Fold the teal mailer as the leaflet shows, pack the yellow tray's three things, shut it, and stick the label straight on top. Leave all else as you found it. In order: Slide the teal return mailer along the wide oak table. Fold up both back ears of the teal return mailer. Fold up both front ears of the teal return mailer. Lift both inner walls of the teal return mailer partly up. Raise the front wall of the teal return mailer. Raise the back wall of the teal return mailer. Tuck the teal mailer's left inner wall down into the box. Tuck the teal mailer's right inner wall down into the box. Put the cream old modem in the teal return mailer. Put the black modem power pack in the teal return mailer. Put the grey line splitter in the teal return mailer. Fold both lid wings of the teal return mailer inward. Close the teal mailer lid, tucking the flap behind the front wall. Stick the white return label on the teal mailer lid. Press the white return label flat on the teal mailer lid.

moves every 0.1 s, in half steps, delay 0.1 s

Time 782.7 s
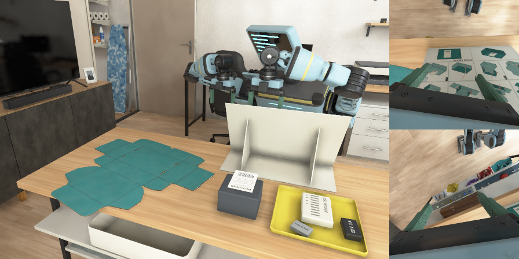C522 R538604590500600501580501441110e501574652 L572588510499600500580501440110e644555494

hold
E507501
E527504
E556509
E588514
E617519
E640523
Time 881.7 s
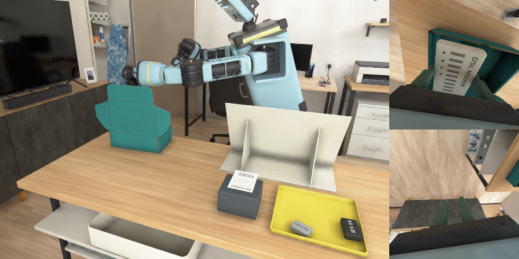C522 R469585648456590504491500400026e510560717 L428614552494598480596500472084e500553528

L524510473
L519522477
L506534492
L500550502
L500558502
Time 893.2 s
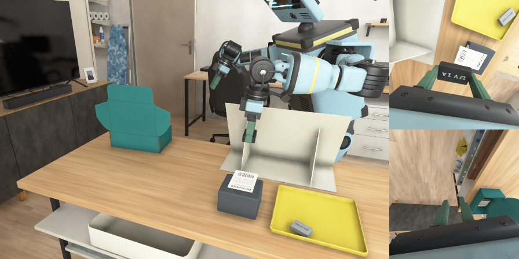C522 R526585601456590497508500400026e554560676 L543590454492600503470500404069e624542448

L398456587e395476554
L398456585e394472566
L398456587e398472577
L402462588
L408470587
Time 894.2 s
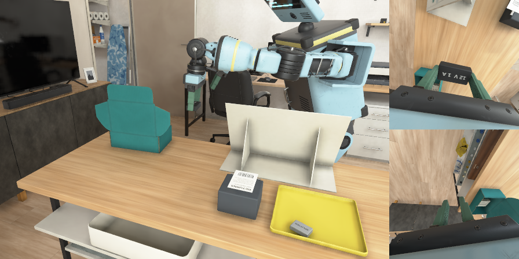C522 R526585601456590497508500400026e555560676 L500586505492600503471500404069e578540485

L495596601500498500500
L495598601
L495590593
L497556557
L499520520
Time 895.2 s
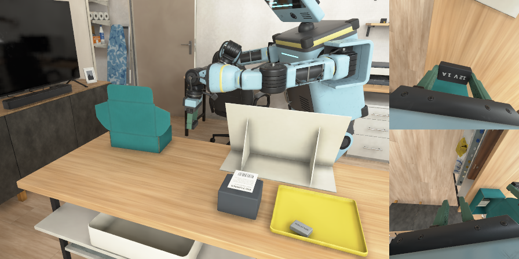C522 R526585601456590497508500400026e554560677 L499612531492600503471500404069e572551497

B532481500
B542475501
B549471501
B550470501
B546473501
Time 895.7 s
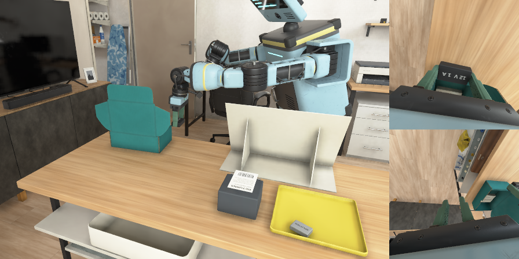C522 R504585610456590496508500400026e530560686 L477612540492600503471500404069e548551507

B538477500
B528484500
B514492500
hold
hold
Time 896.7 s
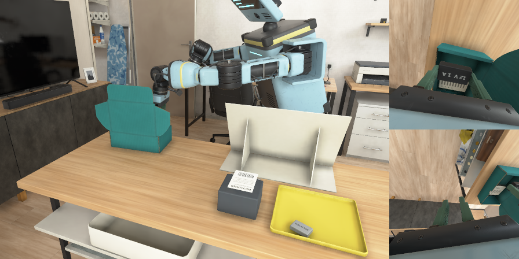C522 R488585616456590496508500400026e517560692 L461612547492600503471500404069e535551512

hold
hold
L499502498
L491512486
L484526474
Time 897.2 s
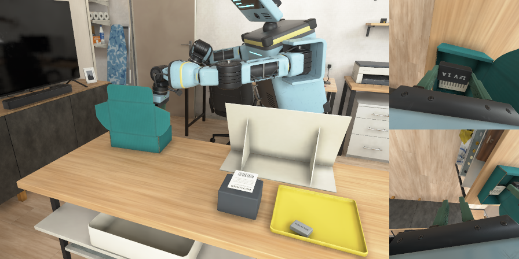C522 R488585616456590496508500400026e517560692 L461612547492600503471500404069e535551512

L487536478
L496542493
L500550500
L500556500
L500560500
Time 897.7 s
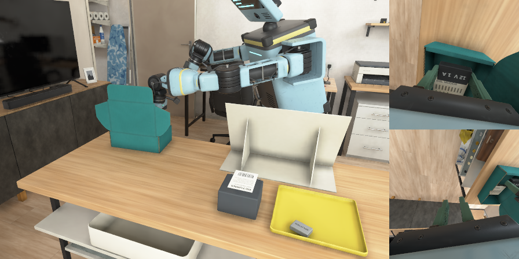C522 R488585616456590496508500400026e517560692 L459624543492600503471500404069e535558516

L500562502
L500554502
L498540500
L500526500
L500516500
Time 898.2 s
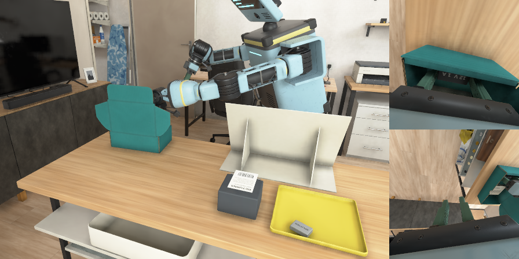C522 R488585616456590496508500400026e517560692 L459637543492600503471500404069e535565520

L500508500
L500506500500500500510
L500504500500500500509
hold
hold
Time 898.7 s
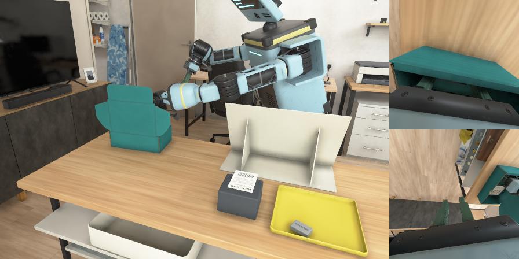C522 R488585616456590496508500400026e517560692 L459639543492600502471500404069e535566521

hold
hold
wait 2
L500476500
L500450500e499470479
L500426498e498456473
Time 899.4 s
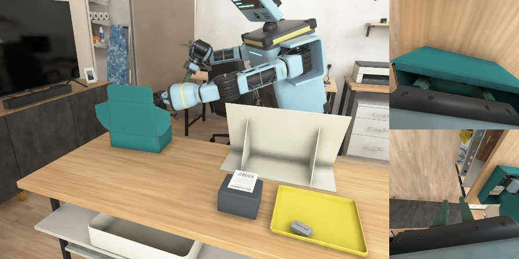C522 R488585616456590496508500400026e517560692 L459636543492600502471500404078e535563519

L502416499e498454473
L500418500
L504426501500498500497
L527432506500486502500
L553434510499474504500
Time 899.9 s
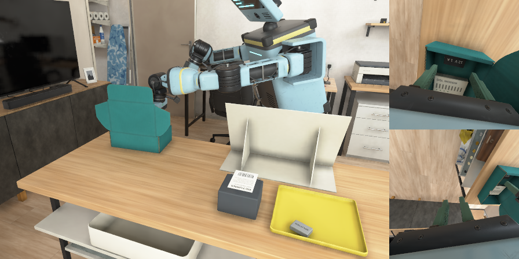C522 R488585616456590496508500400026e517560692 L460616543491600502473500404075e536553510

L569434514497468505500
L580424517496462507500e531460437
L587416514498458508500
L586420492499464506500
L575432460499476504500
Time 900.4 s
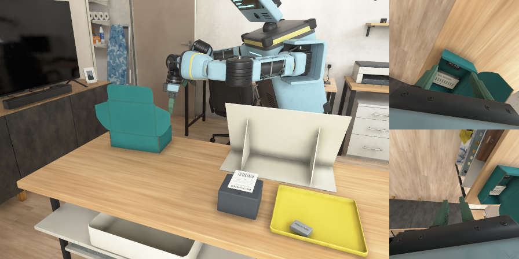C522 R488585616456590496508500400026e516560692 L480595547484599497506497400075e545543493

L558454419500492500500
L547468388501506496500e578486424
L543474370501512496500e585488426
L542474372501512496500e587490434
L542478374501512496500e585496444
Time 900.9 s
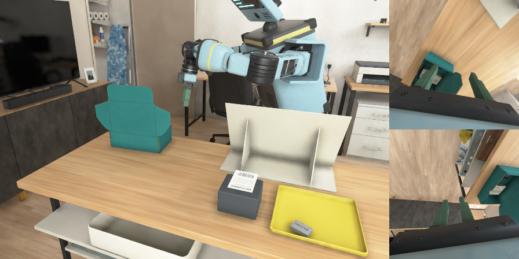C522 R488585616456590496508500400026e517560692 L494584521484599496507497400075e565539474

L540472376500512498500e581496453
L540478372501510496500e581496460
L538486373500504498497
L533512378500488502497
L528544379499470506500
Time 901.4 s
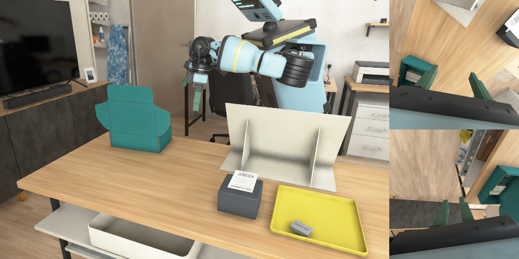C522 R488585616456590496508500400026e517560692 L504579487486599498500498400072e586539464

L525560378498460508500
L524564380496458509500
L524564382496458509500
L524562382498456510496
L524556380498456508500
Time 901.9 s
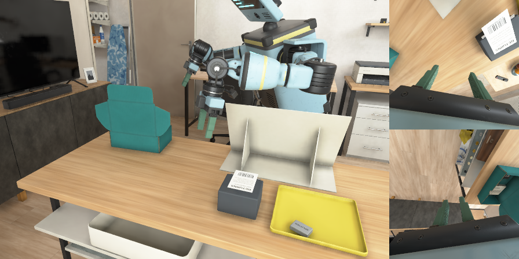C522 R488585616456590496508500400026e517560692 L511595455480598490536498407068e599544461

L524552380498458508500
L524550382498458510500e506504499
L521546392496460509500e500504500
L513526437497476505500
L503510480498492501497
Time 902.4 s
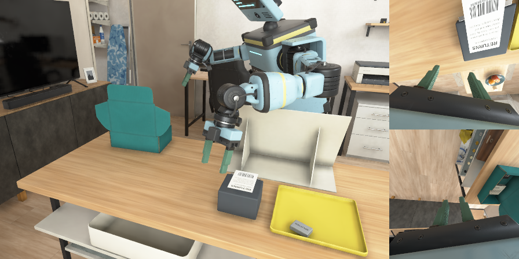C522 R488585616456590496508500400026e517560692 L517607426479596481566500425068e601545460

hold
L499500504500502500500
hold
L500500500
hold
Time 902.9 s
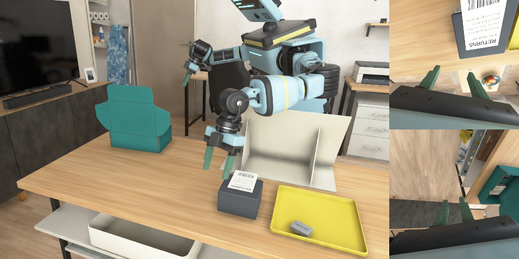C522 R488585616456590496508500400026e516560692 L517609423479596480568500427065e601546460

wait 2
B497502500
B489507500
B477513500
B466520500
B457525499
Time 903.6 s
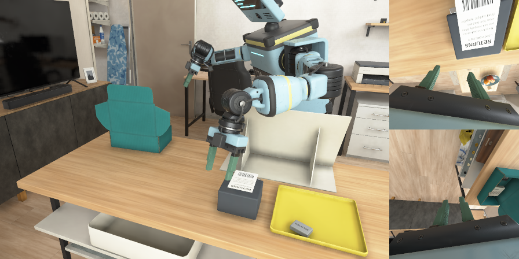C522 R494586614457590496508500400026e526560688 L523609421479596480568500427065e610546457

B450529499
B447531499
B445533499
B445532499
B450530500
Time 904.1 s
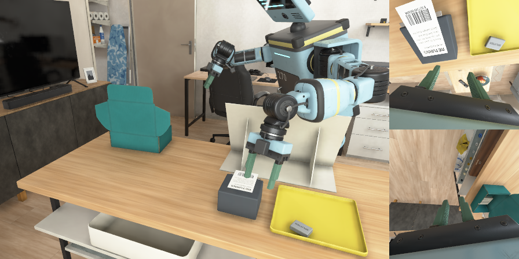C522 R525585602456590496508500400026e556560676 L553609409478596480568500426065e640546444

B455526500
B463521500
B473516499
B484510500
hold
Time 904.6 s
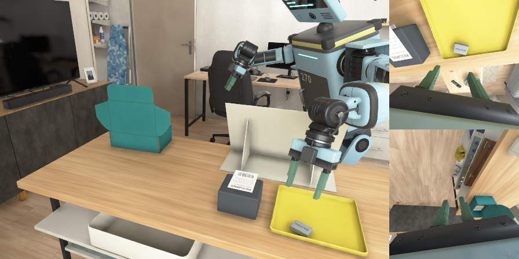C522 R546585593456590497508500400026e574560668 L575608400478596480568500426065e658546437

hold
hold
hold
hold
hold
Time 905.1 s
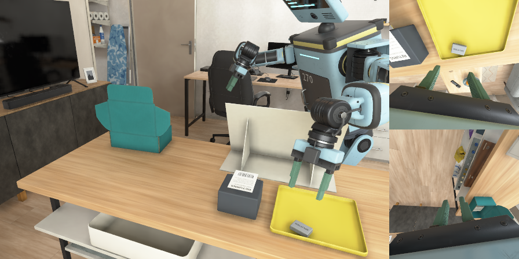C522 R547585593456590496508500400026e575560668 L575609400479596480568500426065e659546436

hold
hold
L504540501
L508582500
L511602498500498500500
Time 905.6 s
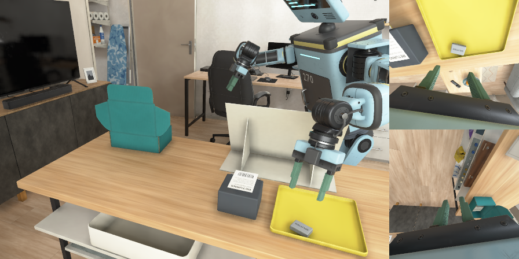C522 R547585593456590496508500400026e576560668 L576611400478596480568500426065e659546436

L508594500
L506578501
L501560502500500500500
L500542498
L500530500
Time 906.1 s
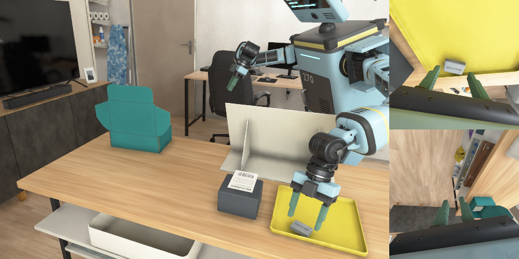C522 R547585592456590496508500400026e576560668 L578635400479596480568500427065e655554438

L500516500
hold
L500502500
L500502500500500500473
hold
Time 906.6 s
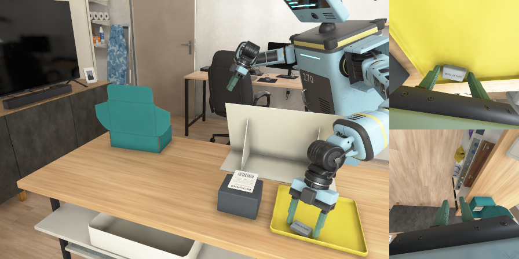C522 R547585592456590497508500400026e576560668 L578638400479596480568500427065e654555438

hold
hold
hold
hold
L500488500
L500472500
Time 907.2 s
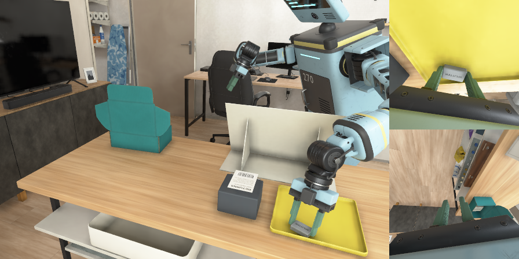C522 R547585592456590497508500400026e576560668 L578639400479596480568500427051e654555438

L500446500
L497424505500504500500
L481404530500520500500
L462392557500538500500e509468496
L451388571500548500500
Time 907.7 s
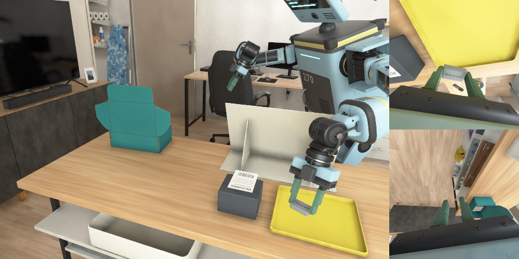C522 R547585592456590497508500400026e576560668 L573617406476596483557500418051e659548436

L450386575500550500500
L450390575500548498500
L447394576500546500500
L437416584502536500500
L423440593502524500500e426482518
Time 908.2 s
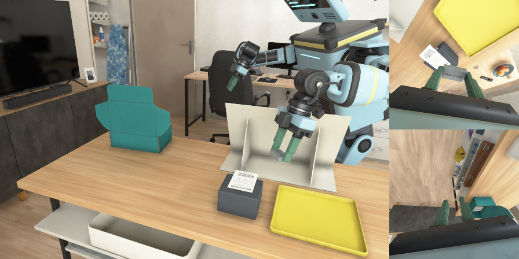C522 R547585592456590497508500400026e576560668 L559589427471596494519500402051e651543438

L414462597500514500500
L409472600498508500500
L406478604500506500500
L406476605500506500500
L406476604500506500500e404482562
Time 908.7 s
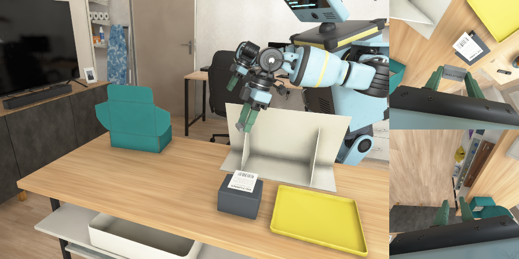C522 R547585592456590497508500400026e576560668 L537581451471596497511500401051e632541445

L406478604500506502500e406478571
L407478602500508502500
L409478600500508500500
L417478594500506500500
L425480583500504502500
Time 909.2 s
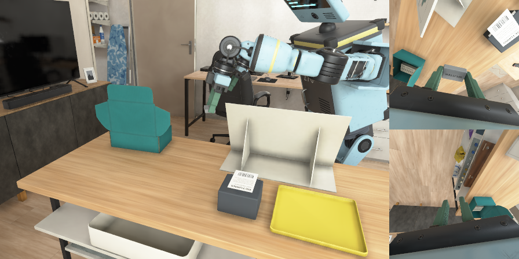C522 R547585592456590497508500400026e576560668 L511575481472596499504500400051e602535472

L434490581500506502500
L447512586500510502500
L468538587500514502500
L498568582500516500500e494532507
L520588574500518500500e509544471
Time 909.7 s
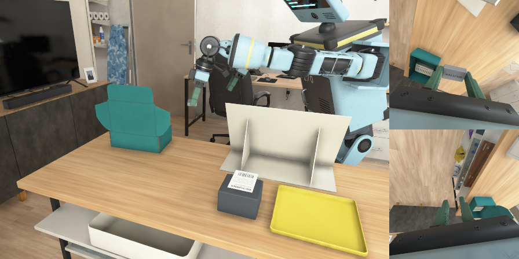C522 R547585593456590496508500400026e576560668 L500581504471596502493500400051e592537491

L532602573500522500500e512554468
L533608579500524500500e508556481
L534610584500522500500
L531604579502520500500
L520562548502514500500
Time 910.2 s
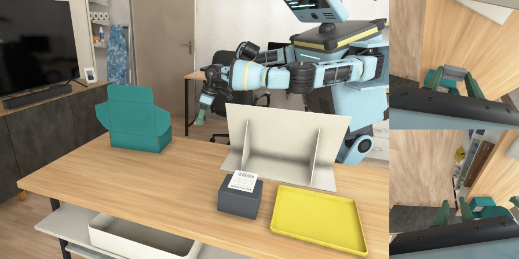C522 R547585593456590497508500400026e576560668 L509609525471596507474499404051e594552488

L509522516
hold
hold
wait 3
L498500500
hold
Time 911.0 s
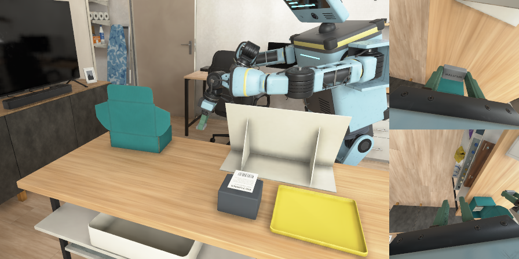C522 R547585592456590497508500400026e576560668 L510612527472596509471500404051e594553488

hold
hold
B503498500
B510494500
B521487500
B533481500
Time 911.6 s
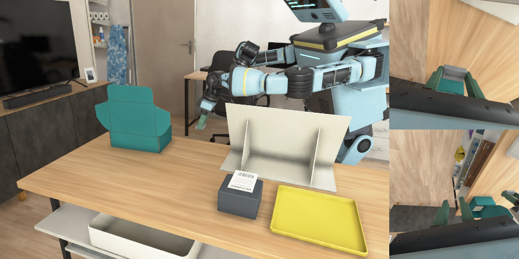C522 R545585593456590497508500400026e571560670 L508611528471595509471500404051e589553490

L493504503 B542475500
B548471500
B552468501
B555467501
B554468500
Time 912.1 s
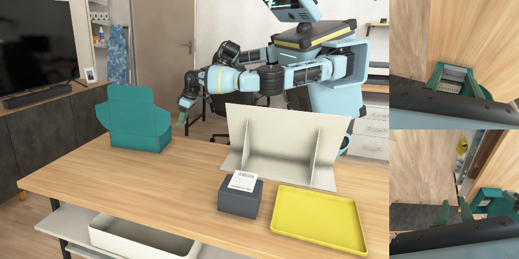C522 R521585603456590497508500400026e550560679 L484612538472596509471500404051e568553499

B551470500
B545473500
B537477500
B527483500
B517490500
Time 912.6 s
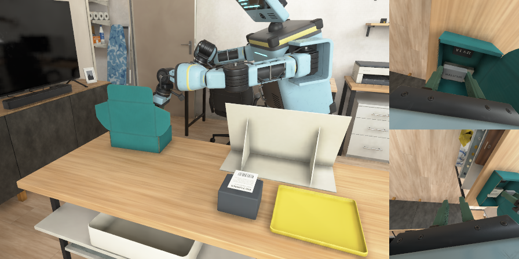C522 R493586615456590496508500400026e522560690 L456612550472596508471500404051e540553511

B507497500
hold
hold
hold
hold
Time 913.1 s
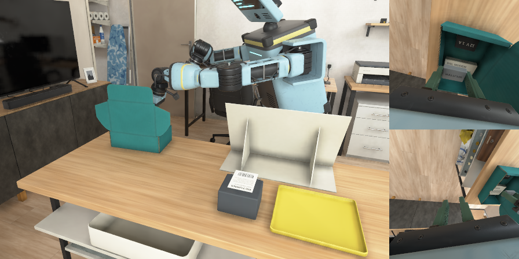C522 R489585617456590496508500400026e517560692 L452612551472596509471500404051e536553513

hold
hold
hold
hold
L499502498
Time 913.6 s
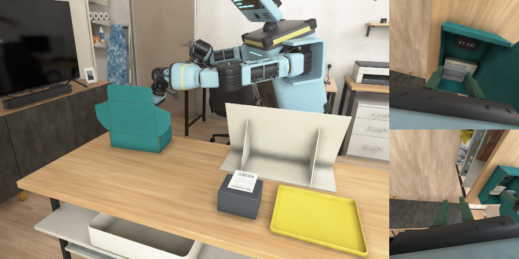C522 R489585617456590496508500400026e517560692 L451612552472596508471500404051e536553513

L491514477
L482526461
L486536470
L494540488
L498550500
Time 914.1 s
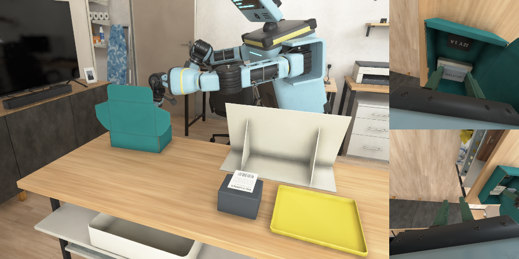C522 R489585617456590496508500400026e517560692 L449618546472596509471500404051e536556513

L500556502
L500562500
L500560500
L500554500
L500542500
